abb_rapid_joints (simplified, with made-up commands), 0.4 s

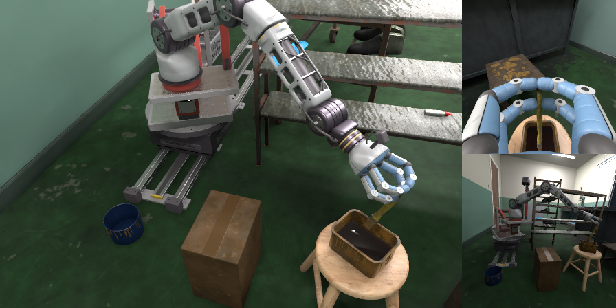R joints -33 59 71 1 -18 89, 1074 507 616, 78 50 -38, 54 -84 0, 0, tips 19 -8 130, 18 5 130, -18 11 131, -18 -10 131. Torso joints 54. Base. Camera 1564 101 1228, -75 4 -66, 11 99 -7
MoveAbsJ [-33.1,58.8,70.8,0.8,-17.6,89.2], v10, fine, tool0;
g_MoveTo 0.0;
Set_thumb [18.7,-8.3,130.0];
Set_index [18.4,4.6,130.3];
Set_middle [-18.4,10.7,131.2];
Set_ring [-18.4,-9.9,130.9];
Set_torso [54.0];
Set_base [0.0,0.0,0.0];

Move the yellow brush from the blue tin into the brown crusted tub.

MoveAbsJ [-33.1,60.1,70.1,1.0,-18.1,89.0], v30, fine, tool0;
Set_thumb [18.7,-6.3,129.1];
Set_index [18.4,2.0,129.2];
Set_middle [-18.4,7.2,129.0];
Set_ring [-18.4,-6.4,128.9];
